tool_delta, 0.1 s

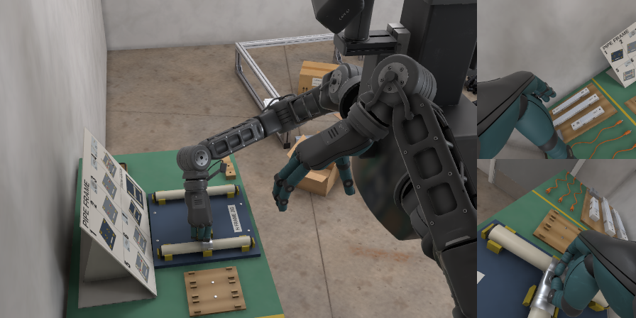R -70 1050 1111, 0 100 2, 16 2 -99, 0, tips 17 35 106, 19 54 108, 6 43 74, -10 40 65. L 136 552 695, 0 100 0, 99 0 17, 96, tips 15 12 123, 21 -106 124, 4 -106 125, -13 -107 122. Base. Camera 1848, 1 58 82, 100 -2 0

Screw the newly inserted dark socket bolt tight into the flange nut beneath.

R500498502500501556500t501505498i500498499m500500497r500500497 L500500500 B500500500
